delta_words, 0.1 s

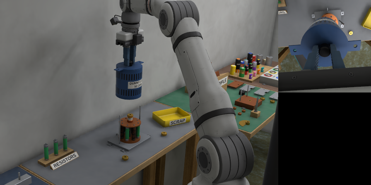R -20 450 1450, 0 100 0, 62 0 79, 23. Camera 1603, 1 37 93, 100 -4 0

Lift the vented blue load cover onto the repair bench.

R left 21 down 12 near 36 tipaway 0 close 23
